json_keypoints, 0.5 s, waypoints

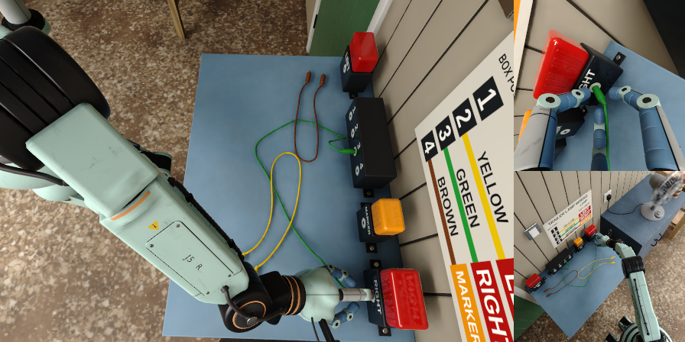R 684 -368 48, 86 2 -51, -51 -3 -86, 32, tips 0 -24 147, 21 12 146, -21 12 146. Base. Camera 492 -363 628, -1 39 -92, 100 4 0
{"arm": {"points": [581.6, -370.6, 109.6, 697.8, -367.1, 70.1, 671.1, -368.8, 25.6], "thumb": [0.0, -23.8, 146.5], "index": [20.7, 12.1, 146.2], "middle": [-20.9, 12.1, 146.4]}, "base": [0.0, 0.0, 0.000]}

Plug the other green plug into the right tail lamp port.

{"arm": {"points": [578.1, -371.2, 111.6, 694.3, -367.8, 72.1, 667.6, -369.4, 27.6], "thumb": [0.0, -23.4, 146.5], "index": [20.9, 11.8, 146.2], "middle": [-20.8, 11.7, 146.3]}, "base": [0.0, 0.1, 0.000]}
